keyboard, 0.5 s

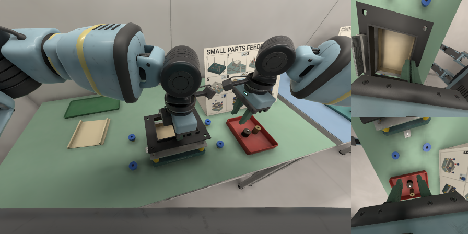R 227 326 292, 0 100 1, -25 -1 97, 38. L 11 321 208, 0 100 0, 26 0 -97, 2. Base. Head 0 49. Camera 1338, 0 75 66, 100 0 0

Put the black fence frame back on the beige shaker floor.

L> a1 f8 x2
